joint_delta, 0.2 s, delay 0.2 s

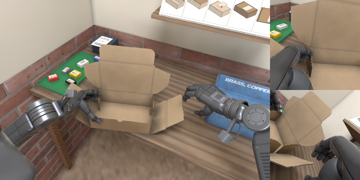R joints 66 47 -36 86 101 -57 -46, 623 -206 139, 38 36 -85, 37 78 50, 44, tips 15 18 124, 21 76 125, 4 76 125, -13 78 122, -28 77 109. L joints 38 31 -29 128 16 -79 90, 538 121 66, 41 -60 -69, -86 -51 -7, 96, tips 15 18 120, 22 -113 120, 3 -113 122, -12 -113 118, -28 -110 98. Torso joints 180. Base. Camera 124 -168 614, 69 24 -68, 37 -93 4

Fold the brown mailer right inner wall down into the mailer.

R466502524482508545446491t500508499i500494499m500496499r500497500l500499500 L501499503491515497501500t500500501i483507500m511501500r500500500l500500500 B500500500
